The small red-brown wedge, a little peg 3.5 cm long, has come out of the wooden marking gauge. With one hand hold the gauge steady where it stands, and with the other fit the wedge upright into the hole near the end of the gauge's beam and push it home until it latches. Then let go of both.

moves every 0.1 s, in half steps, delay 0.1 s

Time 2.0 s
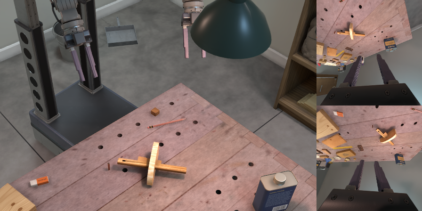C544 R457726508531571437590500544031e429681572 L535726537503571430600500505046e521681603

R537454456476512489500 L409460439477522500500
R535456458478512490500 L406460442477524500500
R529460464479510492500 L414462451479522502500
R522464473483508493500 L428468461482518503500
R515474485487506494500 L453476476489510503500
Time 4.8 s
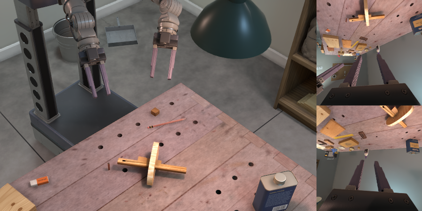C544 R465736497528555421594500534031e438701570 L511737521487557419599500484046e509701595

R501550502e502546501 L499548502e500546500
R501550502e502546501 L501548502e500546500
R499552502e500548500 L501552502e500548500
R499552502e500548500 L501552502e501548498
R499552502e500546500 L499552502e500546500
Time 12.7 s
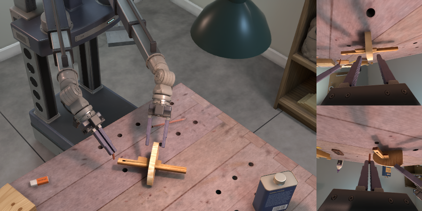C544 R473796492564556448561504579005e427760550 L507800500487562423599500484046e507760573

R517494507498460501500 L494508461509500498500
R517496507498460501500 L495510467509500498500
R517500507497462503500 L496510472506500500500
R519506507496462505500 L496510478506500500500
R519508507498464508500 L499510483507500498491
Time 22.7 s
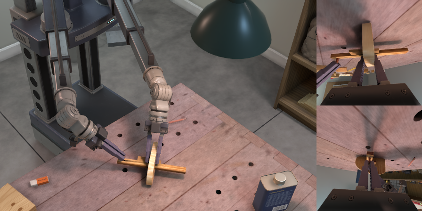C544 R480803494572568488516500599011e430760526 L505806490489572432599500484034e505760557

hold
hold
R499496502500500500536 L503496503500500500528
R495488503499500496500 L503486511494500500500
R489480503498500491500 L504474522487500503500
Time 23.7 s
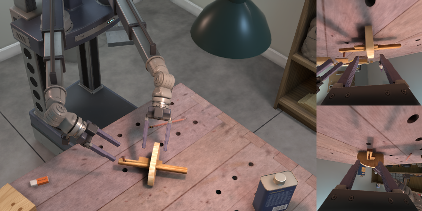C544 R472796495581557486517500599056e418760529 L508795502487556418599500484064e508760577

R466478509496500491500 L509468550484500504500
R479486507500500494500 L504480530491500502500
L503490513496500501500
L501496502
hold
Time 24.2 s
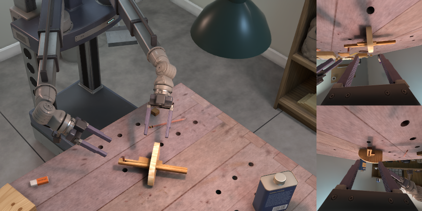C544 R468793496584552486517500599056e412760530 L509791509486550414599500484064e508760586

hold
hold
hold
hold
hold
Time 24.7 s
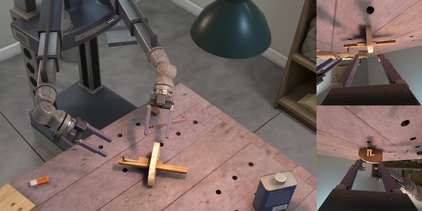C544 R468793496584552486517500599056e412760530 L509791509486550414599500484064e509760586

hold
hold
hold
hold
hold
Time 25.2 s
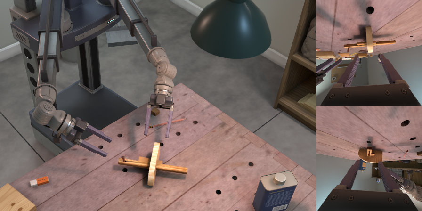C544 R468793496584552486517500599056e412760530 L509791509486550414599500484064e509760586

done
